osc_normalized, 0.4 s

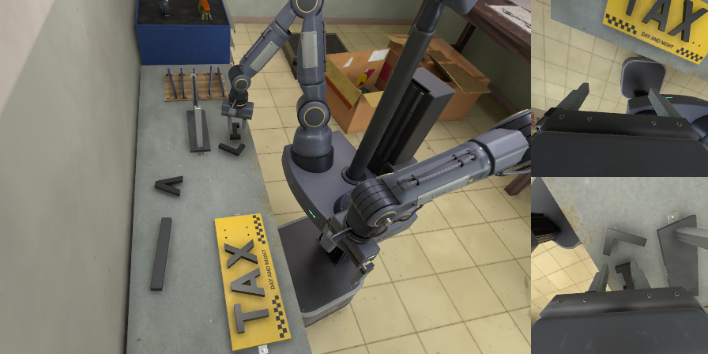R 264 -371 93, 0 0 -100, 84 -54 0, 40. L 295 287 240, 0 0 -100, 0 -100 0, 110. Base. Camera 680 485 919, -37 -54 -75, -88 46 11

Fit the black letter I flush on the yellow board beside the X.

[-0.147, -0.369, -0.166, 0.001, -0.003, 0.269, 0.28, 0.000, 0.000, 0.000, 0.000, 0.000, 0.000, -1.00, 0.000, 0.000, 0.000]
